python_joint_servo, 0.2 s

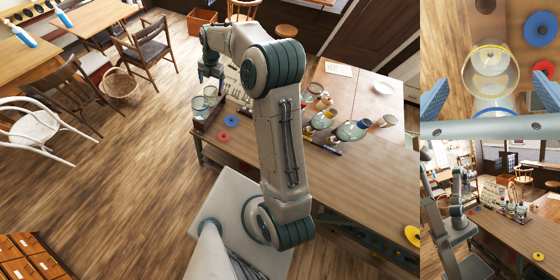R joints -47 43 4 70 -4 67 52, 467 475 1014, 1 0 -100, 0 -100 0, 101. Torso joints 530. Base. Camera -23 183 1521, 39 23 -89, 52 -86 0
arm.servo_j([-0.820, 0.745, 0.078, 1.214, -0.065, 1.176, 0.900])
arm.gripper.move(0.101)
torso.move(0.530)
base.move(0.000, 0.000, 0.000)

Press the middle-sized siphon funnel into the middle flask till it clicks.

arm.servo_j([-0.819, 0.761, 0.077, 1.245, -0.066, 1.129, 0.901])
